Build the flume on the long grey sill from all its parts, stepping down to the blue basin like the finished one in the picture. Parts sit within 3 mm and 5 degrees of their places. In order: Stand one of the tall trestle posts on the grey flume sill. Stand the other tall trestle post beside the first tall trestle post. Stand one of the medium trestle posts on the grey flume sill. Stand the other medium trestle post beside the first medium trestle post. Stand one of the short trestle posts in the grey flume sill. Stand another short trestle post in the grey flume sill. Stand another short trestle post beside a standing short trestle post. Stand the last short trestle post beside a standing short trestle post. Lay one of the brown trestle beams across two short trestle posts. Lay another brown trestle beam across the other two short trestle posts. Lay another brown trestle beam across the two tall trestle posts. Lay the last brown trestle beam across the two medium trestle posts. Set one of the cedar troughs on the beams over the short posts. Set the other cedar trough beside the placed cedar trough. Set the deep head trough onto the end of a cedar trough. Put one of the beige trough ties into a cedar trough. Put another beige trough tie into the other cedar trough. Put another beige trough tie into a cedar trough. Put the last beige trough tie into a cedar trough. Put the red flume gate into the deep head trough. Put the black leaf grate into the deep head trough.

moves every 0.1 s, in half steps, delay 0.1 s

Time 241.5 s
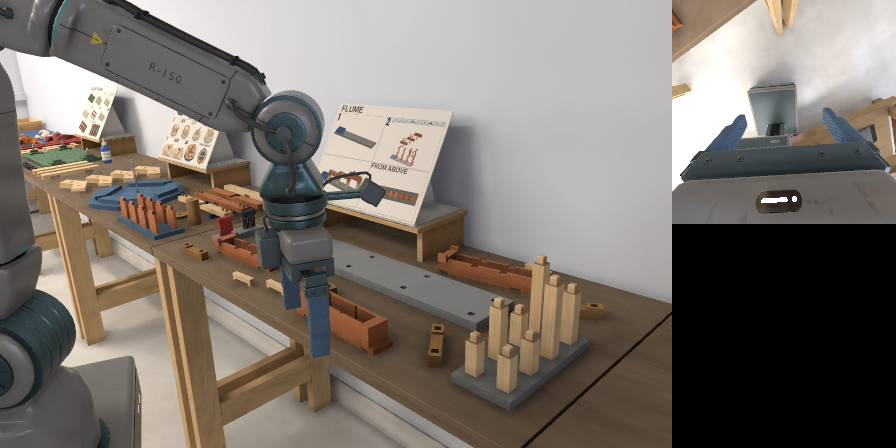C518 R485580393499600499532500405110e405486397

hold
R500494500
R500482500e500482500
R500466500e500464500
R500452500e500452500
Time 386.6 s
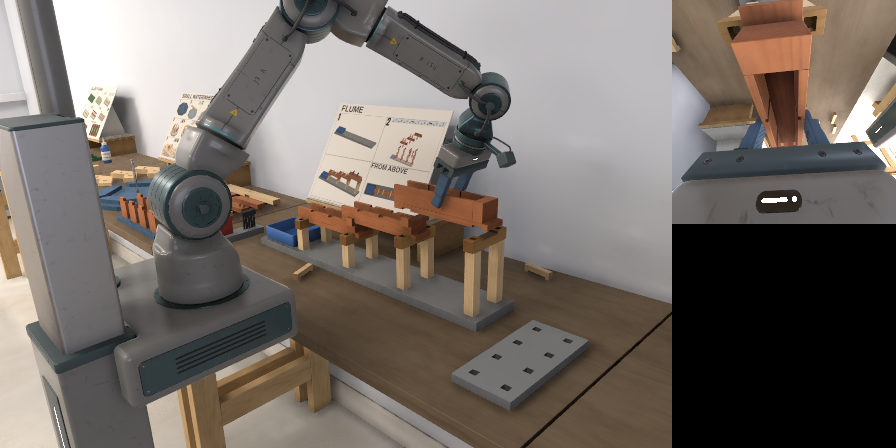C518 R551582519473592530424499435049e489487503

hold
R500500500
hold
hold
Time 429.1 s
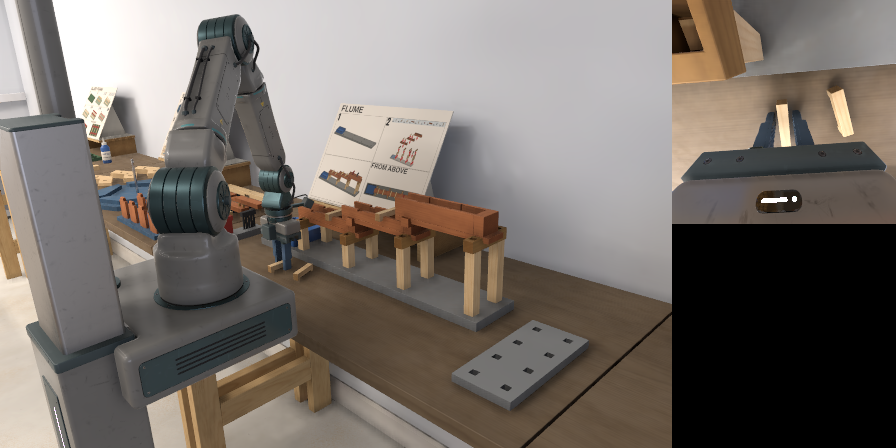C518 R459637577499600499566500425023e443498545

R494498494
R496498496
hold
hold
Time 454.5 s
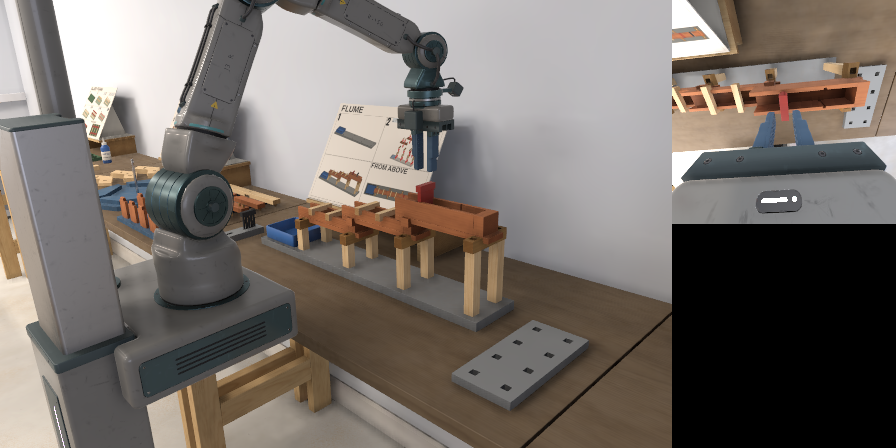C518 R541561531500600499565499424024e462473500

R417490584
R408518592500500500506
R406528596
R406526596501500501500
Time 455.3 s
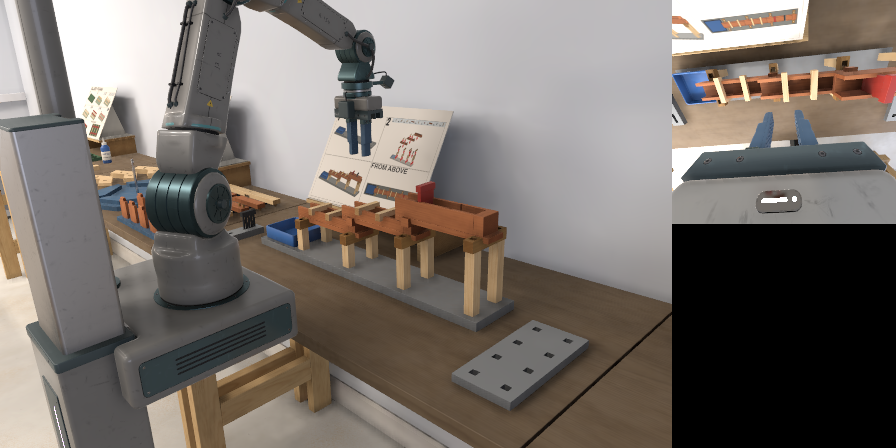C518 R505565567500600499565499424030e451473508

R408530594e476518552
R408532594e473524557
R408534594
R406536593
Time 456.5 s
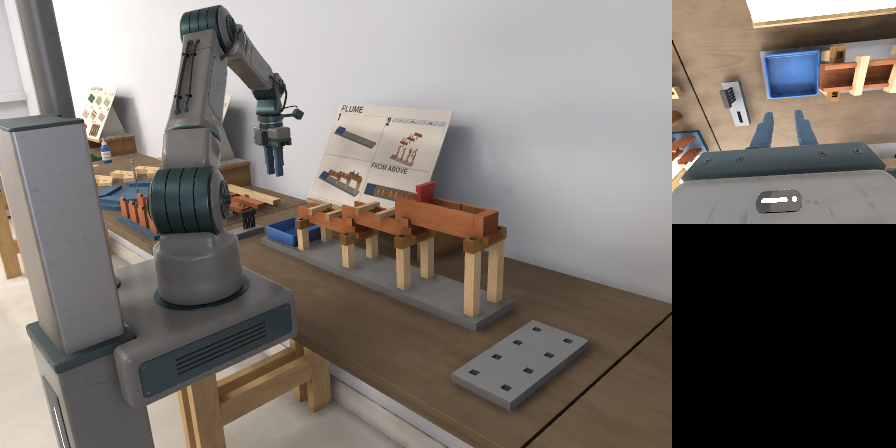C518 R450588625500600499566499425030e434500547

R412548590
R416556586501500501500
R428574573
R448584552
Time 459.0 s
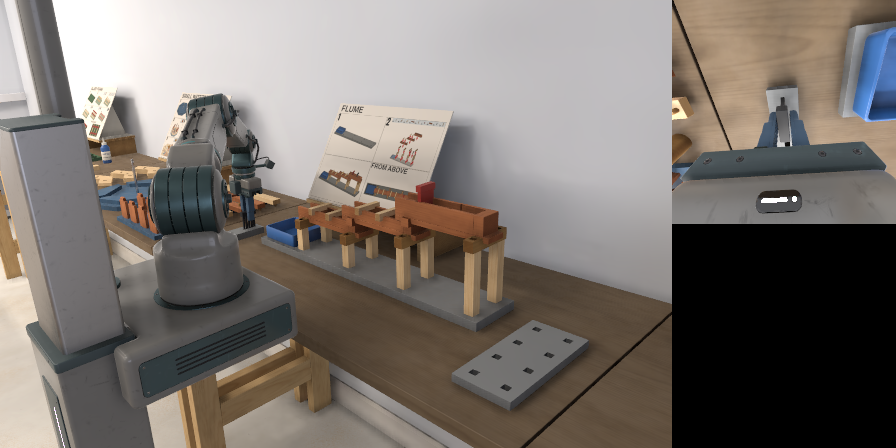C518 R428625648500600499565499424013e427538565

hold
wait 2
R500474500
R500446500
R504408496
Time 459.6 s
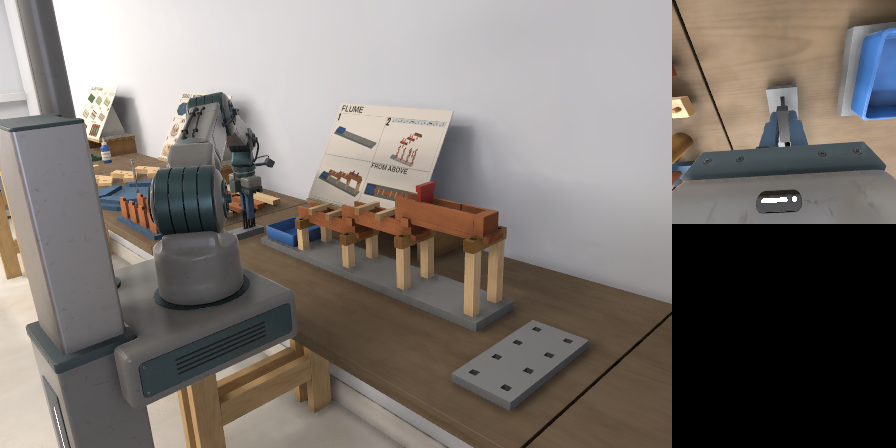C518 R428620648500600500565500424013e427535565

R514390485
R540394461e506398462
R568416432e516382446
R583432413
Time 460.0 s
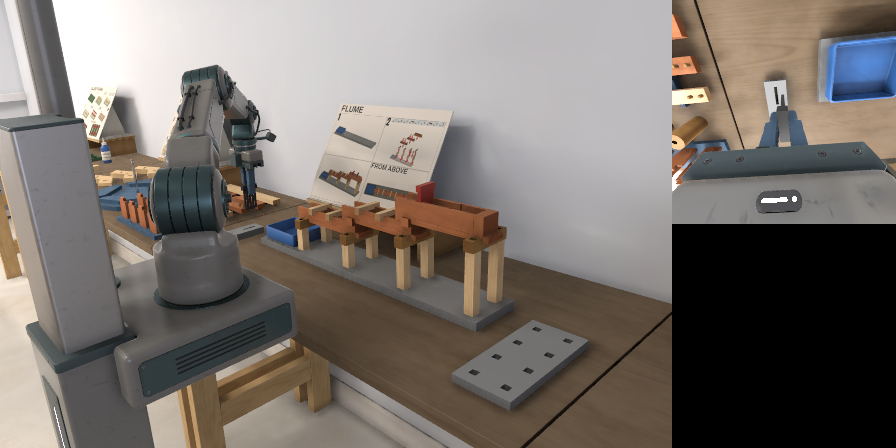C518 R435601641500600500565500424013e429516557

R588438410
R585440410
R588440410
R587440409
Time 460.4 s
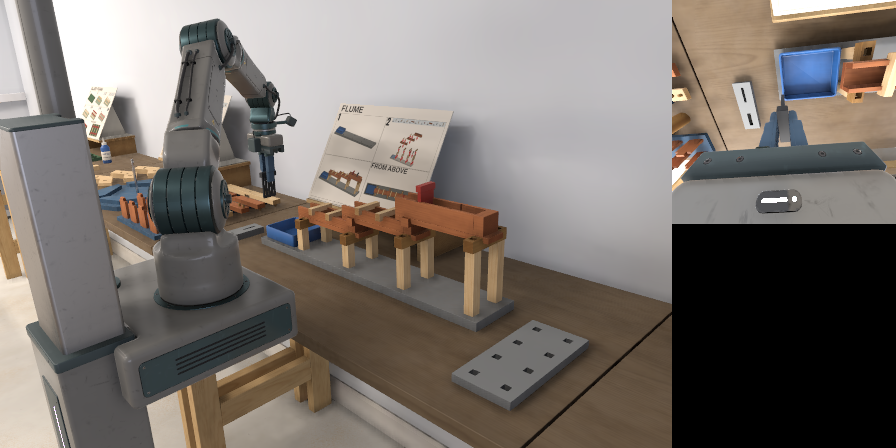C518 R453588622500600500565500424013e436495543

R588442410
R590446409
R592448408
R592454406
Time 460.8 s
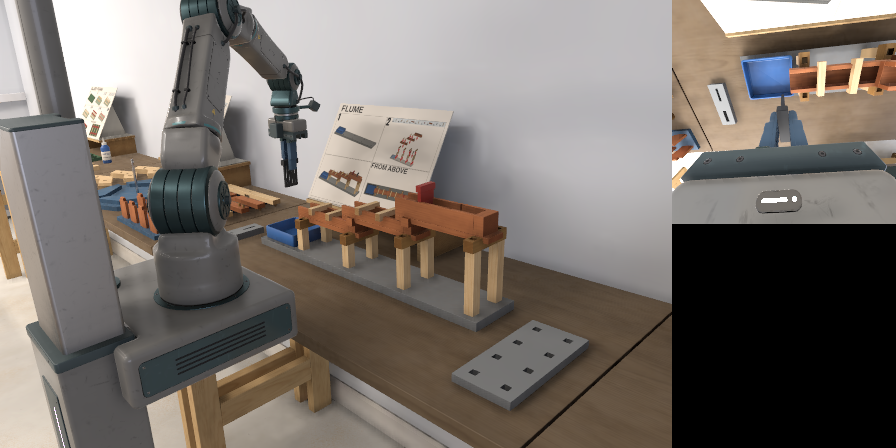C518 R470577604499600500565500424013e442483528

R592458406
R594460404
R594460404499498499500
R594460404
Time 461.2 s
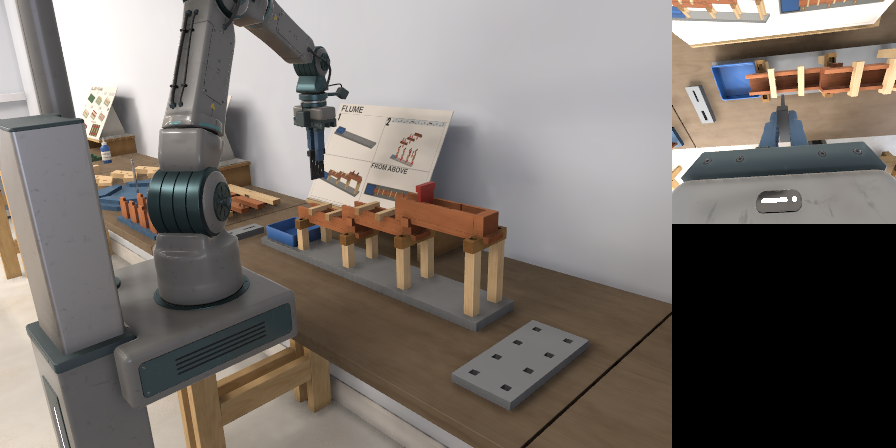C518 R489569584500600500565500424013e448475515

R592462406
R592462406
R594460404
R594458404
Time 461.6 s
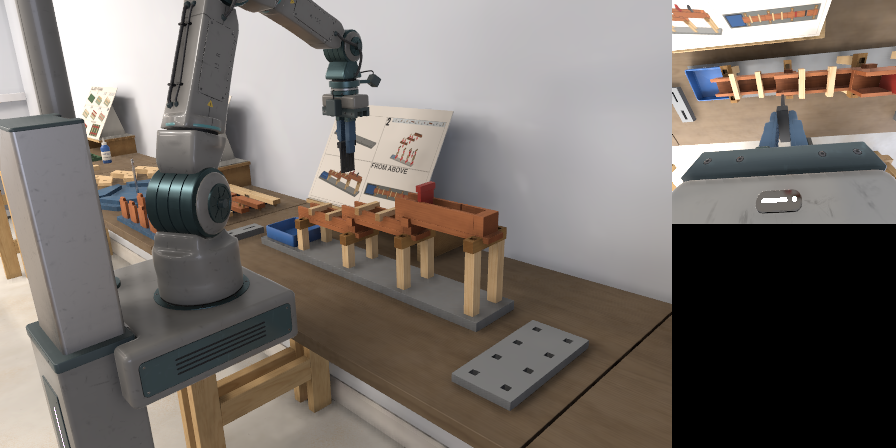C518 R508561564499600499566500425013e451472504

R594460404
R594462404
R592462406e518498484
R592462406e524502489
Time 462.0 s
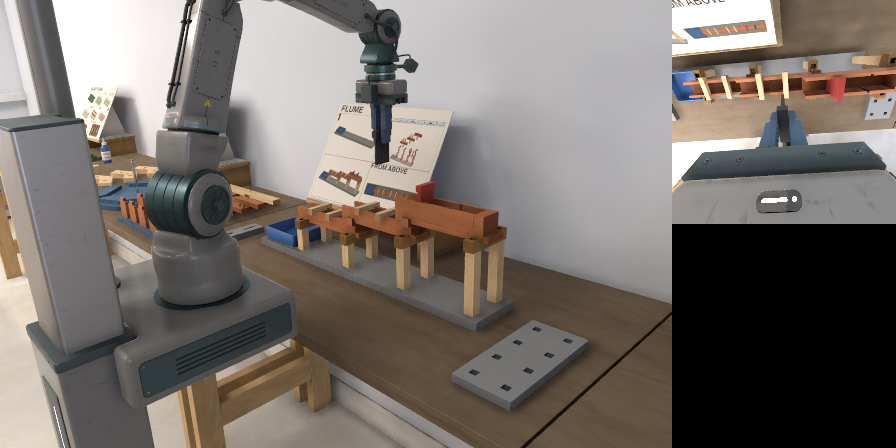C518 R526552545499600499566500425013e456471499

R592466406e530506492
R595482403e540510496
R594504404
R587540411
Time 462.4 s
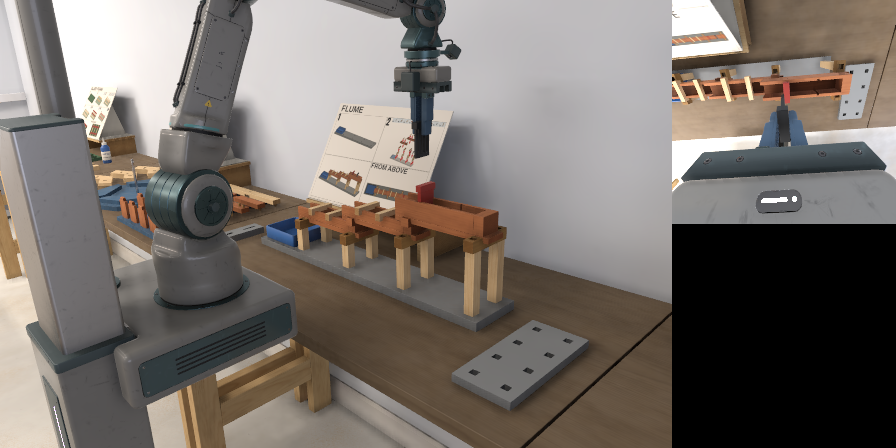C518 R545549525499600499566500424013e464473498

R573568426
R545580452
R518576481
R501554499500500497500
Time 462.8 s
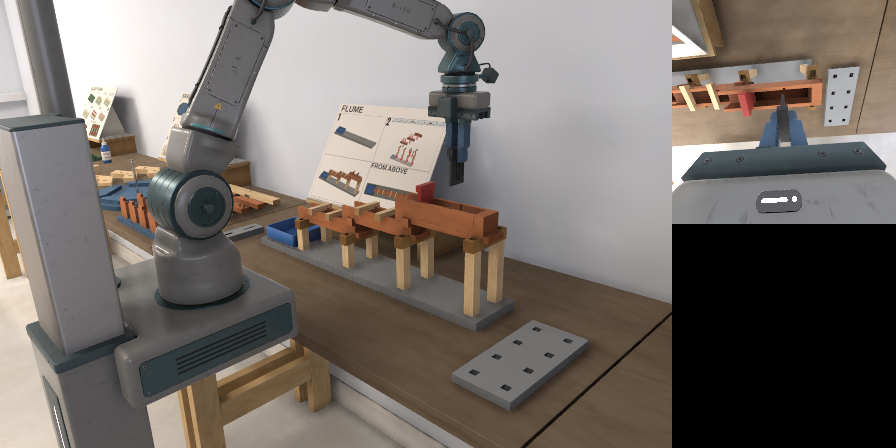C518 R555563514499600499566500424013e473477500

R499532501
R500514500
hold
hold
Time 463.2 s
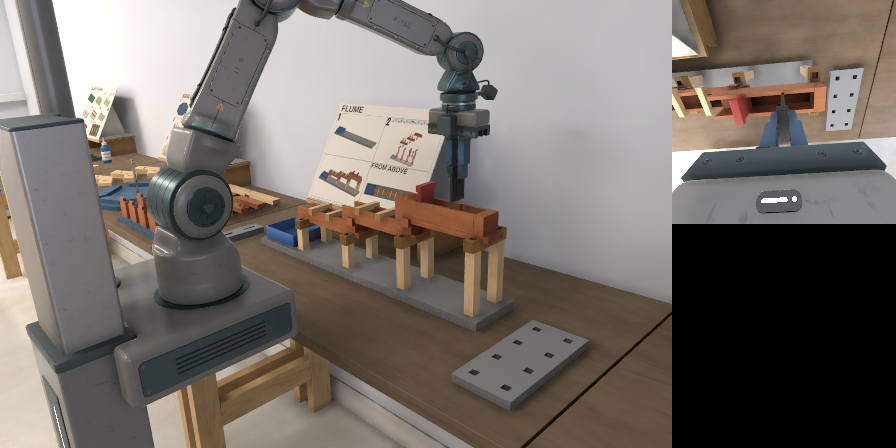C518 R555568514500600499566500424013e474478500

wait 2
R500502500
R500506500
R500510500500502500500
R500512500
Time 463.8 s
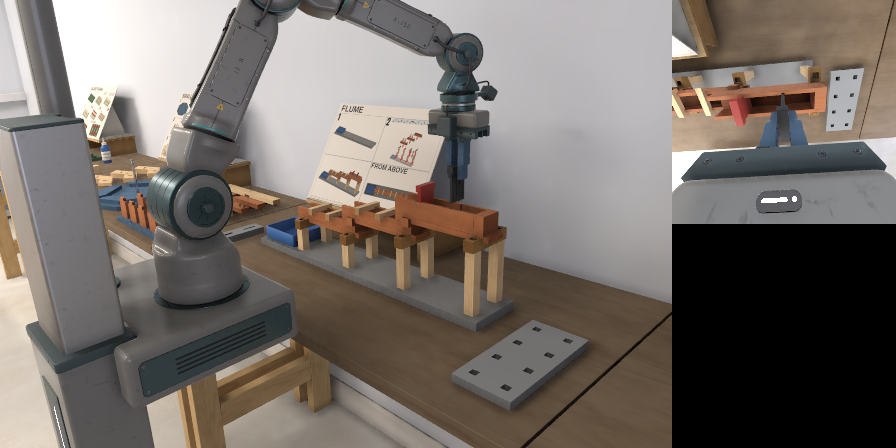C518 R555568514500600499565500424013e474478501

R500512500
R500512500
R500512500
R499512499
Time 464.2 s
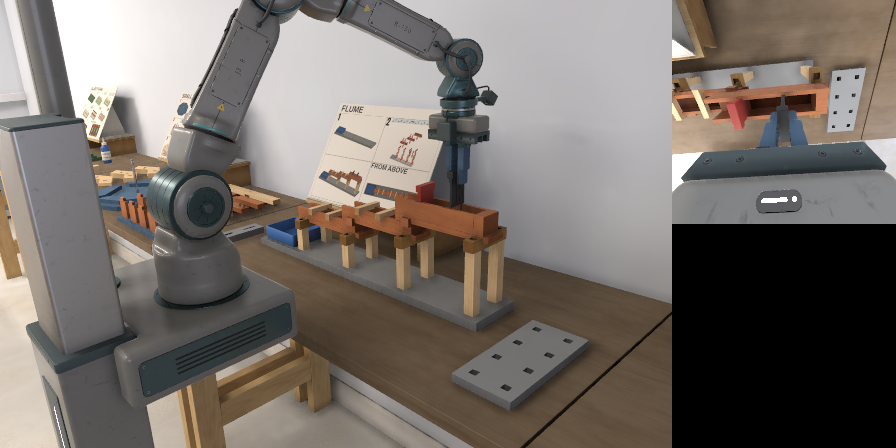C518 R555571514500600499565500424013e475478501

R499512499
R500512500
R500512500
R500512500
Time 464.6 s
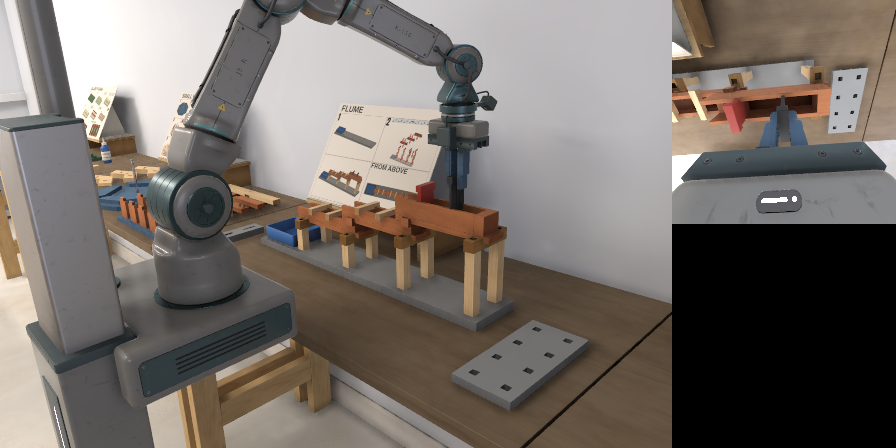C518 R555573514500600499565500424013e476479502

R500512500
R500512500
R500512500
R500512500
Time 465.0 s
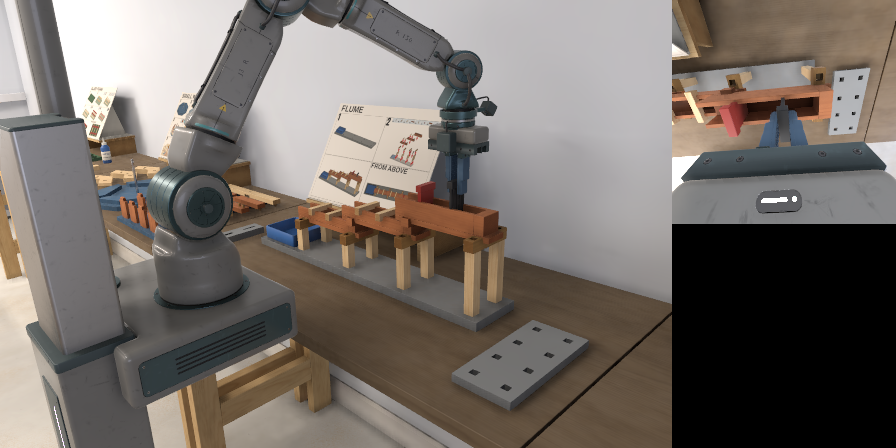C518 R555576514500600499565499424013e477479502

R500512500
R500512500
R500512500
R500512500
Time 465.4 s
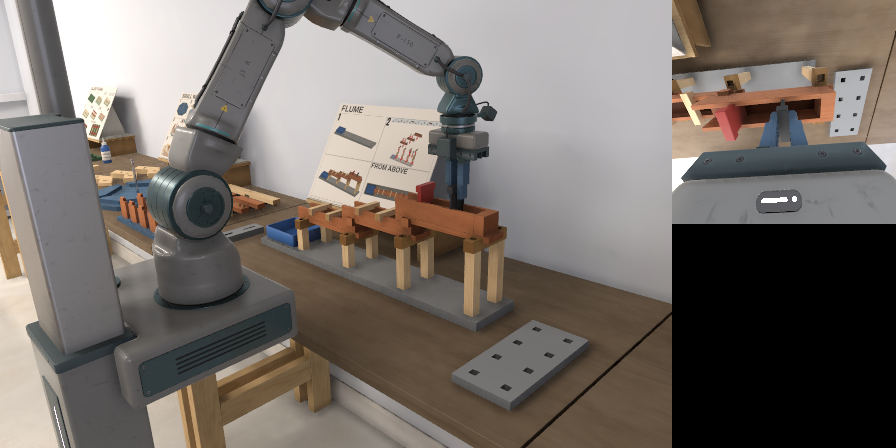C518 R555578514500600499565500424013e478480503

R499512501
R500512500
R500510500
hold
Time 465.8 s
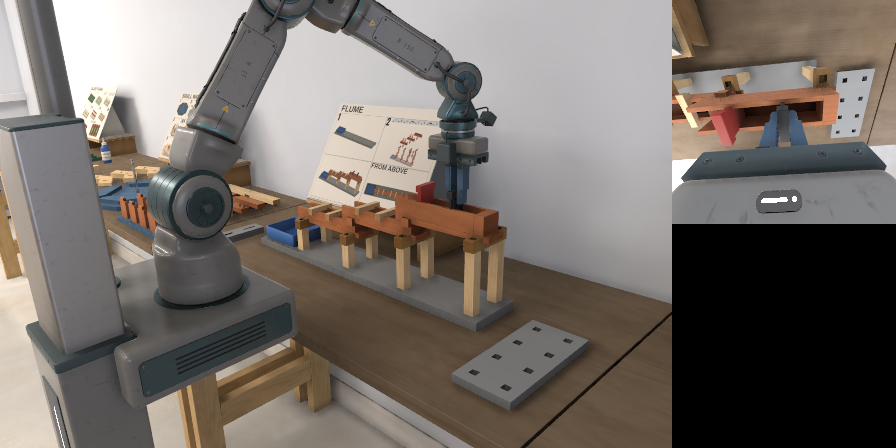C518 R555581514500600499565500424013e478481503

hold
R500500500
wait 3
R500500500500500500511
hold
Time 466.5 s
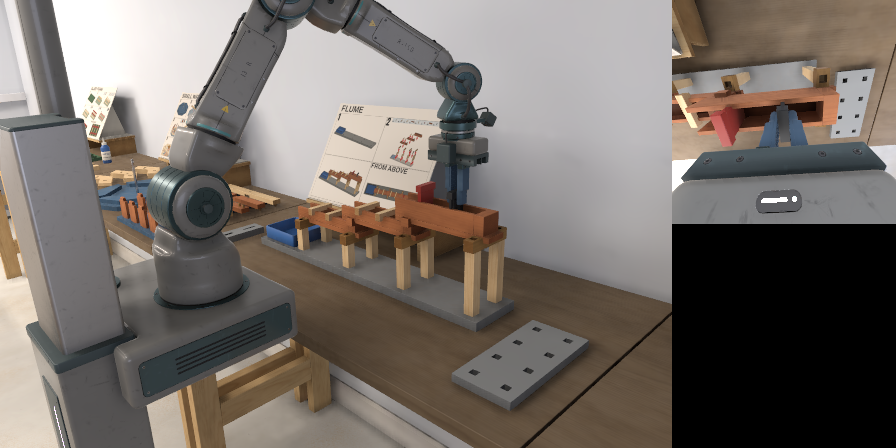C518 R555581514500600499565500424015e478481503

hold
hold
R500494500
R500478500
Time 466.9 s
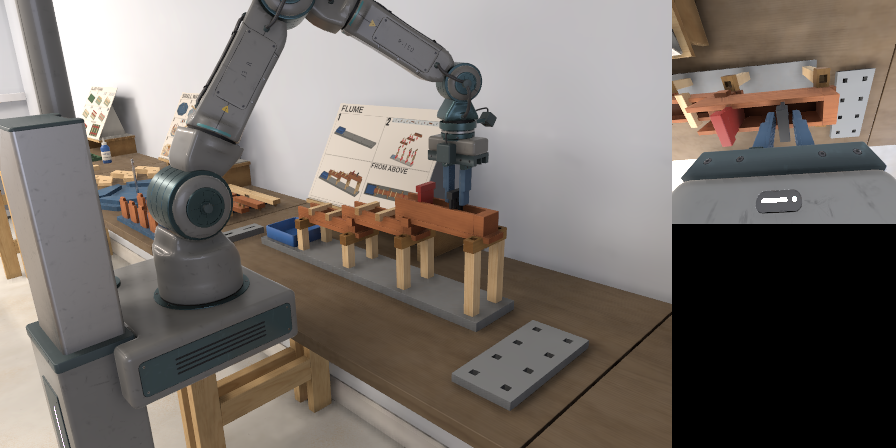C518 R555580514500600499565500424024e478480503

R500452500
R497416500
R484396493
R450404480
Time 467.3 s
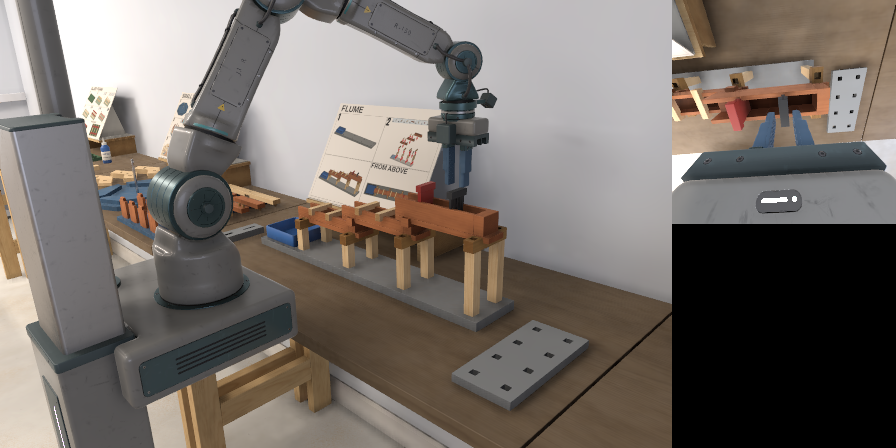C518 R554566514500600499565499424024e473476499

R414430465500500500540
R390458456500500500540
R390486456500500500540
R417524468501500501520
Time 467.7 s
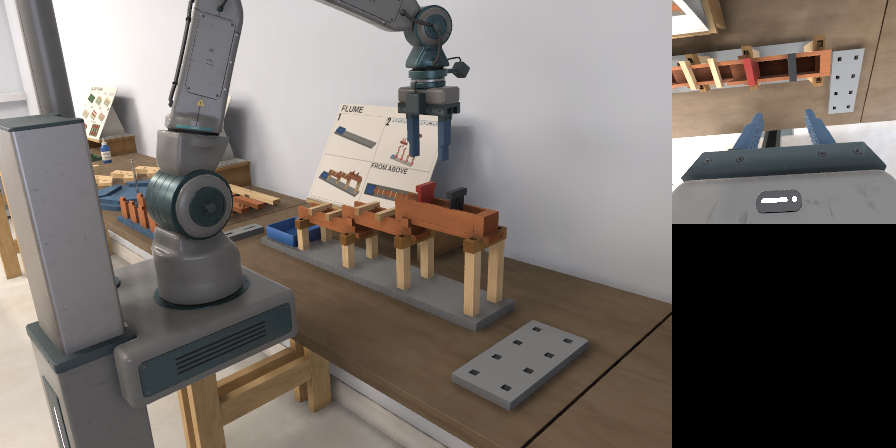C518 R535556506501600500565499424068e454467486

R449550482
R477550492
R491534497
R499516499
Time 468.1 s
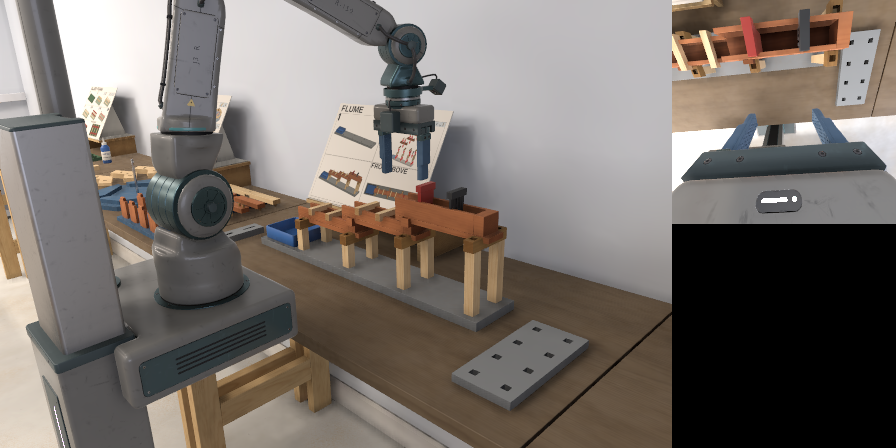C518 R528564504500600500565500424079e451467483

hold
hold
hold
hold
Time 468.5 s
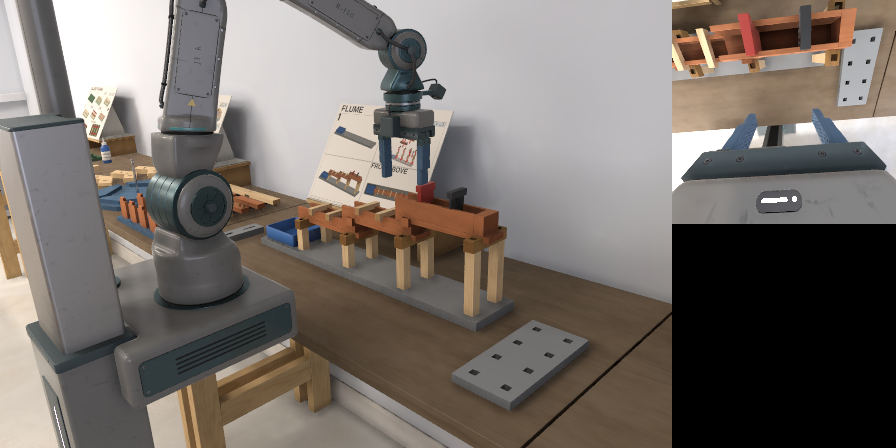C518 R528565504500600500565500424079e452467484

hold
hold
hold
hold
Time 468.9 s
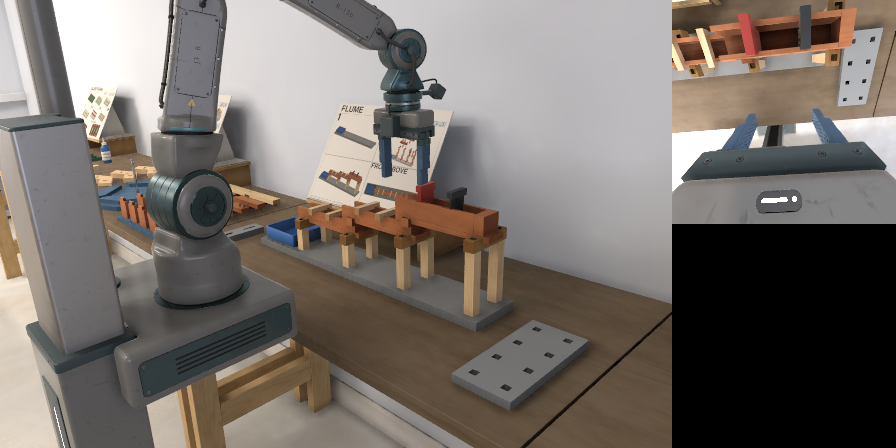C518 R528565504500600500565500424079e452467484

hold
hold
hold
hold
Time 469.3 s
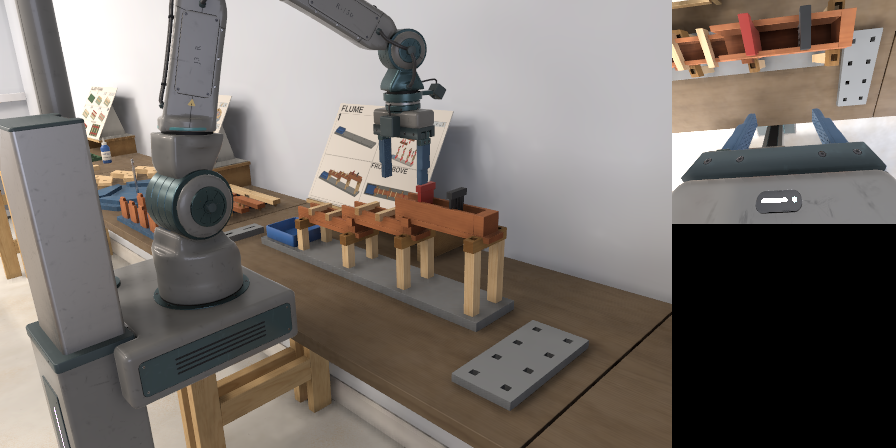C518 R528565504500600500565500424079e452467484

done
